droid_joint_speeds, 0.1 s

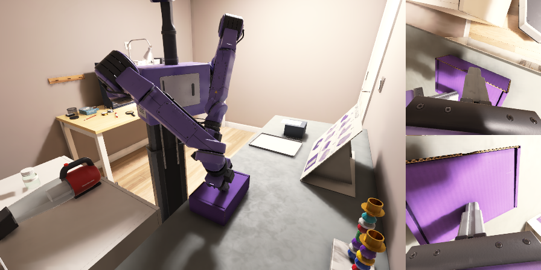R joints 114 15 33 85 0 -53 6, 509 -60 78, -18 42 -89, -36 81 46, 0. L joints 145 -10 36 125 -34 5 89, 372 -50 118, 20 -43 -88, -36 80 -48, 0. Torso joints 812. Base. Camera 945 -444 535, -76 51 -41, 57 82 -2

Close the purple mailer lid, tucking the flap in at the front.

[0.12, 0.04, 0.00, 0.06, 0.03, -0.08, 0.05, 1.00, 0.01, 0.00, 0.00, 0.02, 0.00, 0.01, -0.01, 1.00, 0.000, 0.000, 0.000, 0.00]
